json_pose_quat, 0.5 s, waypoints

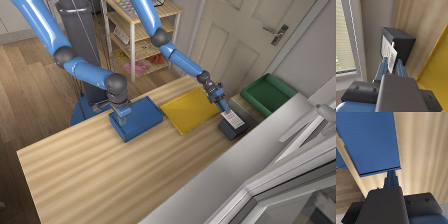R 586 -14 135, 7 1 -100, 99 14 8, 0. L 717 530 80, 90 19 -40, -41 -2 -91, 24. Base. Camera 1031 -151 834, -46 40 -79, 50 85 14
{"right": {"position": [0.586, -0.014, 0.135], "rotation": [0.024, 0.655, 0.755, 0.029], "gripper": 0.000}, "left": {"position": [0.717, 0.530, 0.080], "rotation": [0.434, -0.633, 0.549, -0.330], "gripper": 0.024}, "base": [0.000, 0.000, 0.000]}

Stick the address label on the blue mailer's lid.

{"left": {"rotation": [0.434, -0.634, 0.549, -0.330], "gripper": 0.000}}
